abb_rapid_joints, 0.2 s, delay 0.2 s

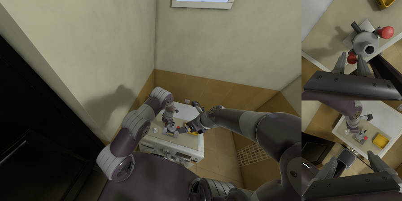R joints -9 -9 13 133 31 32 117, 319 -87 396, 21 30 -93, 74 -68 -5, 94. L joints -21 58 12 85 0 26 148, 461 30 122, 0 0 -100, -79 -61 0, 35. Torso joints 885. Base. Camera -5 24 913, 64 21 -74, 31 -95 0
T_ROB_R: MoveAbsJ [-8.6,-8.7,12.8,133.2,30.9,31.8,116.9], vmax, fine, tool0;
T_ROB_R: g_MoveTo 94.0;
T_ROB_L: MoveAbsJ [-21.0,58.0,11.7,84.7,0.5,26.2,148.5], vmax, fine, tool0;
T_ROB_L: g_MoveTo 34.7;
Set_torso [885.2];
Set_base [0.0,0.0,0.0];

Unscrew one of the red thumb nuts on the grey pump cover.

T_ROB_L: MoveAbsJ [-21.1,57.5,12.6,84.3,0.3,26.1,96.4], vmax, fine, tool0;
